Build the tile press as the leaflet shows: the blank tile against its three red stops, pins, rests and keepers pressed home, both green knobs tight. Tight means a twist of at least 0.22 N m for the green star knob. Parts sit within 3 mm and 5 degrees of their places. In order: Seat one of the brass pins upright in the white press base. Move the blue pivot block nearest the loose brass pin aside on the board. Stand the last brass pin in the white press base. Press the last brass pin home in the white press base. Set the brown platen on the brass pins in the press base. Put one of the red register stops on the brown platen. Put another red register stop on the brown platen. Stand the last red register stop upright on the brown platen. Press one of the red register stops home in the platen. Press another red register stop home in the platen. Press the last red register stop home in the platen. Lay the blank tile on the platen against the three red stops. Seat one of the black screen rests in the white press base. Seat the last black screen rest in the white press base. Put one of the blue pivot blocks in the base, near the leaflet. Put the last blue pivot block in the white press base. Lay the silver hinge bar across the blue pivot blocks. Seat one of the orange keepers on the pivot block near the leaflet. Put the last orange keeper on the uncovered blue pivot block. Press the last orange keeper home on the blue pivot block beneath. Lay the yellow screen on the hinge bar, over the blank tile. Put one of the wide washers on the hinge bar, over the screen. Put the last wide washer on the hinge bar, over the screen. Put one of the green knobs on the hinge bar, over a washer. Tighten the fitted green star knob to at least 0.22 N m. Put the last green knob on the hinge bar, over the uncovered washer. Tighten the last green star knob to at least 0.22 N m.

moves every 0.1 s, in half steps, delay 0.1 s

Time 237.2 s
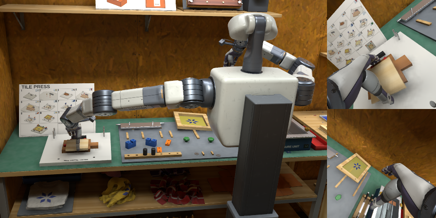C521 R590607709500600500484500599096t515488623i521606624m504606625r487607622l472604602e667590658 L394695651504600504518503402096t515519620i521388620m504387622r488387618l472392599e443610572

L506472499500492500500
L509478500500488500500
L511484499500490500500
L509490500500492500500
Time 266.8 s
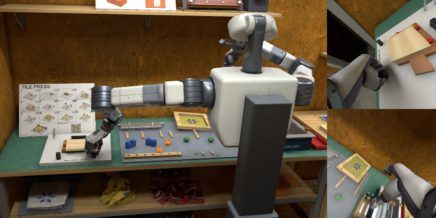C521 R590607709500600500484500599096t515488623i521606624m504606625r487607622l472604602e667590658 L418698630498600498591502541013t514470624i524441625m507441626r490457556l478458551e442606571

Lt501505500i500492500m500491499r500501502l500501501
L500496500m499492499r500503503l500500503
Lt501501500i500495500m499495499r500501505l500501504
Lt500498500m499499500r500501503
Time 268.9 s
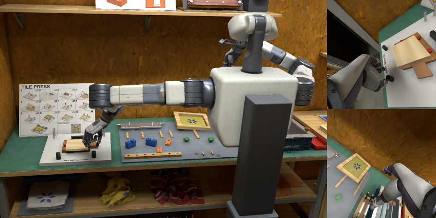C521 R590607709500600500484500599096t515488623i521606624m504606625r487607622l472604602e667590658 L418686630498600498591502541025t515473624i523433625m507433625r490460566l478461559e441602567

B500517493
B500530488
B500541483
B499551479
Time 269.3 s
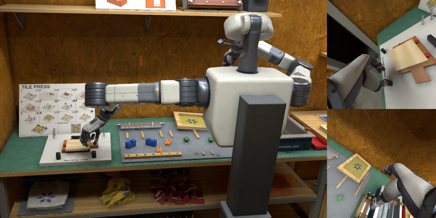C521 R587607707499600500486500599096t515488623i521606624m504606625r487607622l472604602e663590656 L412685633498600498592503538025t515473624i523433625m507433625r490460566l478461559e435602568

B498558476
B497563474
B496566472
B494566472
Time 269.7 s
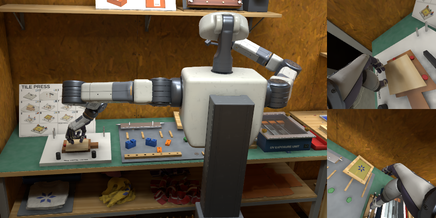C521 R572607702500600500493500600096t515488623i521606624m504606625r487607622l472604602e646590646 L393686641498600498595502532025t515473624i523433625m507433625r490460566l478461559e413602574

B493564473
B492559475
B492553478
B493543482
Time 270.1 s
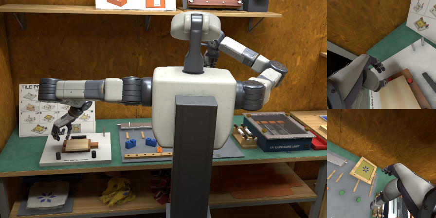C521 R557607695500600500501500600096t515488623i521606624m504606625r487607622l472604602e627590634 L374686648498600499597502524025t515473624i523433625m507433625r490460566l478461559e389602581

B494532486
B496521491
B498509496
hold
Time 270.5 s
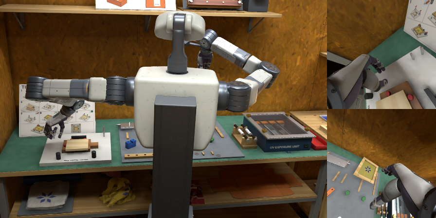C521 R550607692500600500505500600096t515488623i521606624m504606625r487607622l472604602e616590627 L365686652498600499598502521025t515473624i523433625m507433625r490460566l478461559e375602585

hold
hold
hold
hold
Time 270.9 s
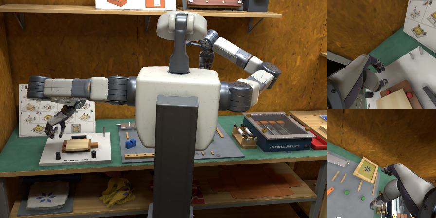C521 R551607692500600500505500600096t515488623i521606624m504606625r487607622l472604602e616590627 L366686652498600499598502521025t515473624i523433625m507433625r490460566l478461559e375602585

hold
hold
hold
hold
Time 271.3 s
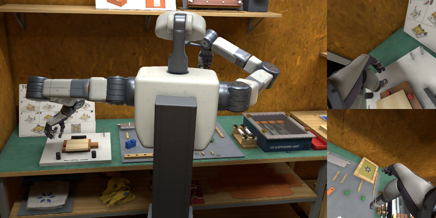C521 R550607692500600500505500600096t515488623i521606624m504606625r487607622l472604602e616590627 L366686651498600499598502521025t515473624i523433625m507433625r490460566l478461559e375602585

hold
L520494503500506500500t500505500i500495500m500495500
L547486507500514500500t500506500i500494500m500494500
L579482513500524500500
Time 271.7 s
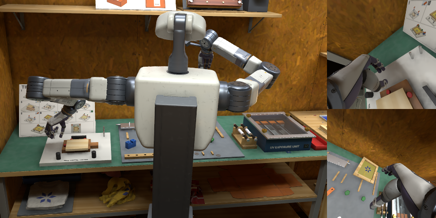C521 R550607692500600500505500600096t515488623i521606624m504606625r487607622l472604602e616590627 L368685652498600499598502518030t515476624i523431626m507430625r490460566l478461559e375602585

L598484514500528500500
L609488517499532498500i500499500
L611494518499532498500
L611498518499532498500
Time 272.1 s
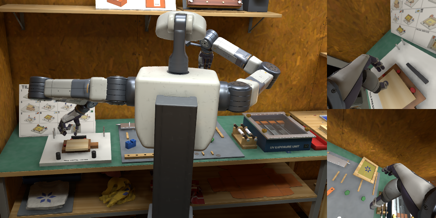C521 R551607692500600500505500600096t515488623i521606624m504606625r487607622l472604602e616590627 L386682655498600499600502499037t515479624i523427626m507427625r490460566l478461559e376603587

L613500517501532497500e519512544
L610502516501532497500
L613502517502532499500
L613506517500532500500
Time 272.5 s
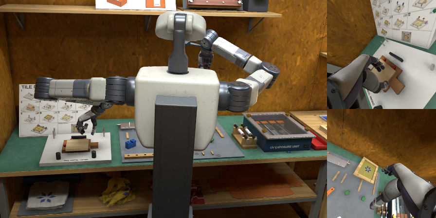C521 R551607692500600500505500600096t515488623i521606624m504606625r487607622l472604602e615590627 L408683658499600500598501478037t515479624i523427626m507427625r490460566l478461559e379605595

L613508517499534498500
L611510518499534498500e541522560
L611512518499532498500e547520563
L610516519502532499500e551522561
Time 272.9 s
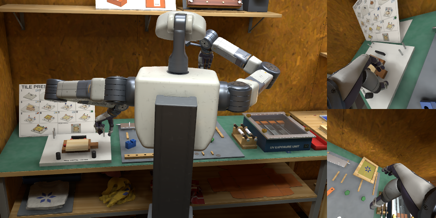C521 R551607692500600500505500600096t515488623i521606624m504606625r487607622l472604602e616590627 L430684661499600500590501457037t515479624i523427626m507427625r490460566l478461559e386610606

L610520516502532499500
L605526515499532498500
L595528513499530498500
L575528513499524498500
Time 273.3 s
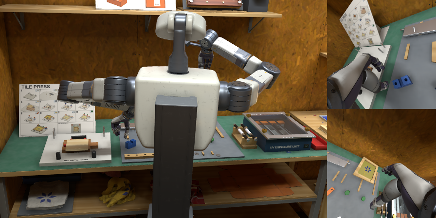C521 R551607692500600500505500600096t515488623i521606624m504606625r487607622l472604602e616590627 L451688665499600500579500439037t515479624i523427626m507427625r490460566l478461559e396615617

L552526509502516499500e534514525
L529516503502508499500
hold
L500500500500502500500
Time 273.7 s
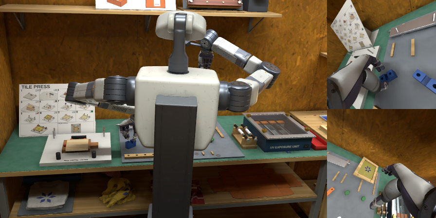C521 R551607692500600500505500600096t515488623i521606624m504606625r487607622l472604602e616590627 L460692666500600500573500431037t515479624i523427626m507427625r490460566l478461559e404619623

hold
hold
hold
hold
L501512502
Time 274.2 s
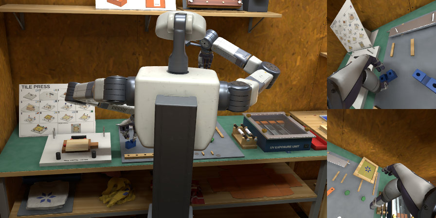C521 R551607692500600500505500600096t515488623i521606624m504606625r487607622l472604602e616590627 L460692666500600500572500431037t515479624i523427626m507427625r490460566l478461559e404619622

L501524502499498498500
L501530502
L501526502
L500522500
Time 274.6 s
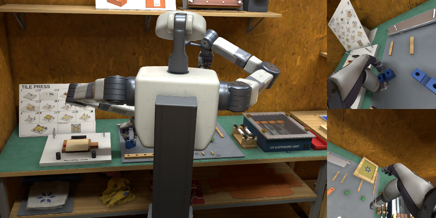C521 R551607692500600500505500600096t515488623i521606624m504606625r487607622l472604602e616590627 L460696666501600500573499431037t515479624i523427626m507427625r490460566l478461559e404620622

L502520499
L500512500
hold
hold
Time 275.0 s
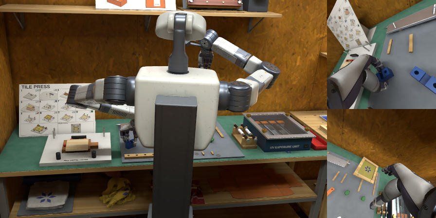C521 R551607692500600500505500600096t515488623i521606624m504606625r487607622l472604602e616590627 L460700666501600500573499431037t515479624i523427626m507427625r490460566l478461559e405622622

Lt500496500i500505500m500505500
hold
Lt500496500i500506500m500505500
Lt500497500i500506500m500505500
Lt500497500i500506500m500505500
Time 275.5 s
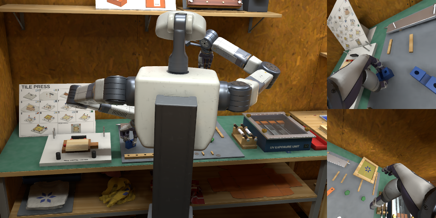C521 R551607692500600500505500600096t515488623i521606624m504606625r487607622l472604602e616590627 L460700666501600500573499431029t515476624i523432626m507431625r490460566l478461559e405622622

Lt500497500i500506500m500505500
Lt500497500i500506500m500505500
Lt500501500i500501499m500505500
Lt500496499i500503499m500501499
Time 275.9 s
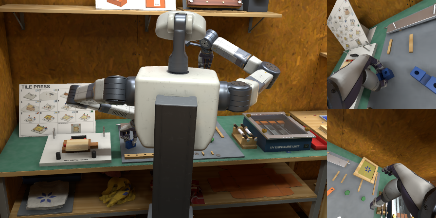C521 R551607692500600500505500600096t515488623i521606624m504606625r487607622l472604602e616590627 L460700666501600500573499431021t515474624i524438626m507437625r490460566l478461559e405622622

Lt501487497i499506498m499504498r500500498l501500498
Lt502478494i499510497m499506496r500500497
Lt502478493i498510496m499509496l501499497
Lt503478493i498512496m500510496r500500497
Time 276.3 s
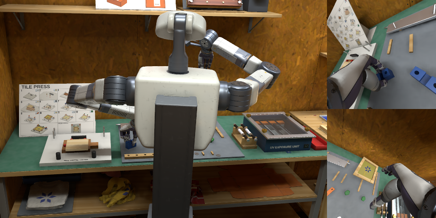C521 R551607692500600500505500600096t515488623i521606624m504606625r487607622l472604602e616590627 L460700666501600500573499431019t515473624i524439625m506438625r490460564l479461558e405622622

Lr500500497l501499498
Lr500500497l500500498
Lr500500497l500500498
hold
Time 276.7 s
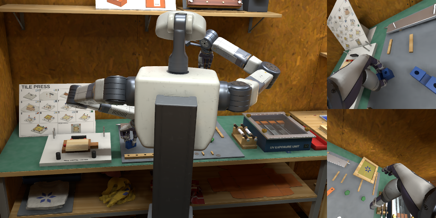C521 R551607692500600500505500600096t515488623i521606624m504606625r487607622l472604602e616590627 L460700666501600500573499431018t515472624i524439625m507438625r490460561l479460555e405622622

Lr500499497l500499498
L500494500
L500484500
L489466501500496500500r499499498l500499498
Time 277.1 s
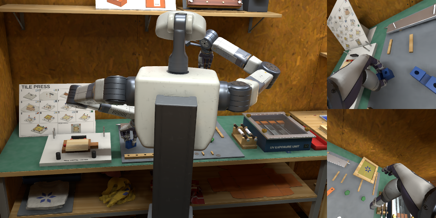C521 R551607692500600500505500600096t515488623i521606624m504606625r487607622l472604602e616590627 L460699666501600500573499431018t515472624i524439625m507438625r490459558l479459552e405622622

L469448505500488500500
L442438510500480500500e465460485
L419440513500476500500r500498499e455456474
L402450516500474500500e449458464
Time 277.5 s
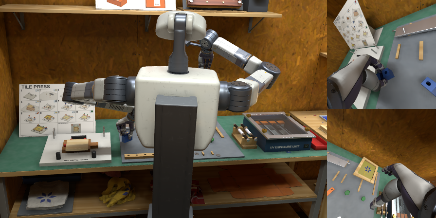C521 R551607692500600500505500600096t515488623i521606624m504606625r487607622l472604602e616590627 L453689668501600500579500438018t515472624i524439625m507438625r490458556l478458551e401618620

L391458517500472500500e450466456
L387466517500472500500e453468455
L387472517500472500500
L385480518498474501500
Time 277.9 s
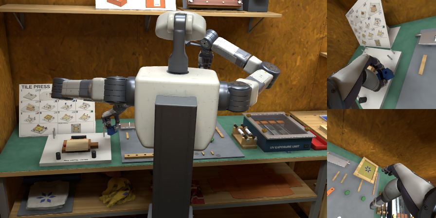C521 R551607692500600500505500600096t515488623i521606624m504606625r487607622l472604602e616590627 L432682671501600500588499453018t515472624i524439625m507438625r490457556l478458551e391610613

L385484518498472501500
L385486518501474502500
L385488518501474502500
L385492518500474500500e483484477
